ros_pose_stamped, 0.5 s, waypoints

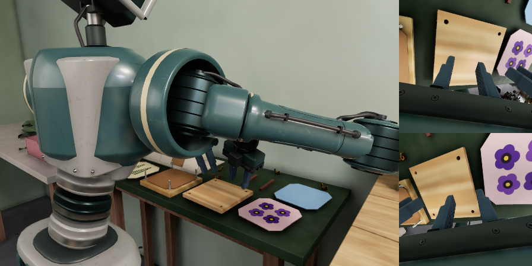R 368 -126 90, 21 26 -94, -10 -95 -29, 37. L 385 -4 90, 14 -32 -94, -10 -94 31, 38. Base. Camera -304 -538 434, 75 62 -25, 64 -77 -2
right_pose: {position: {x: 0.3683, y: -0.1259, z: 0.0904}, orientation: {x: -0.983, y: 0.066, z: -0.099, w: 0.140}}
right_gripper: {position: 0.0372}
left_pose: {position: {x: 0.3846, y: -0.0043, z: 0.0902}, orientation: {x: 0.983, y: -0.040, z: 0.075, w: 0.162}}
left_gripper: {position: 0.0378}
base: {forward: 0.0000, left: 0.0000, turn_left: 0.000}

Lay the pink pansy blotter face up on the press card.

right_pose: {position: {x: 0.3686, y: -0.2663, z: 0.0755}, orientation: {x: -0.982, y: 0.087, z: -0.090, w: 0.140}}
left_pose: {position: {x: 0.3889, y: -0.1458, z: 0.0747}, orientation: {x: 0.983, y: -0.062, z: 0.061, w: 0.159}}
